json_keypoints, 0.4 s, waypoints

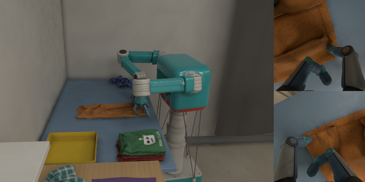R 283 -86 15, 0 0 -100, 94 33 0, 46, tips 0 -30 123, -17 0 79, 0 29 122, -98 0 106. L 296 48 16, 0 0 -100, -94 -33 0, 46, tips 0 30 123, -17 0 79, 0 -29 123, -98 0 106. Base. Camera 662 1477 786, -21 -90 -38, -98 21 4
{"right": {"points": [283.2, -86.4, 135.5, 251.9, -97.4, 15.6, 313.9, -75.5, 15.4], "thumb": [0.0, -30.0, 123.4], "index": [-17.3, 0.0, 78.9], "middle": [0.0, 29.2, 122.1], "ring": [-98.1, 0.0, 106.4]}, "left": {"points": [295.8, 48.7, 135.8, 264.8, 37.3, 15.9, 326.6, 59.2, 15.8], "thumb": [0.0, 29.9, 122.9], "index": [-17.1, 0.0, 79.3], "middle": [0.0, -29.0, 123.1], "ring": [-98.1, 0.0, 106.3]}, "base": [0.0, 0.0, 0.000]}

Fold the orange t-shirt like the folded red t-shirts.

{"right": {"points": [283.1, -86.8, 133.8, 250.8, -98.2, 14.1, 313.6, -76.1, 13.5], "index": [-17.3, 0.0, 79.5], "middle": [0.0, 29.4, 123.3], "ring": [-97.8, 0.0, 106.4]}, "left": {"points": [296.0, 48.9, 134.6, 277.0, 42.0, 14.7, 314.0, 55.0, 14.5], "thumb": [0.0, 12.7, 123.8], "index": [-17.3, 0.0, 79.5], "middle": [0.0, -16.7, 123.7], "ring": [-98.3, 0.0, 106.1]}, "base": [0.1, 0.0, 0.000]}
